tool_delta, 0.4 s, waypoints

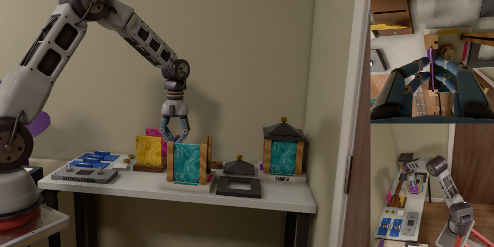R -33 315 1207, 0 100 0, 97 0 -22, 8, tips 18 -12 145, 18 12 146, -18 12 146, -18 -11 146. Base. Camera 470, 0 20 98, 100 -1 0

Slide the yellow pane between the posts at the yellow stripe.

R501497466500500508504t500499501i500501501m500502500r500497500 B500500500
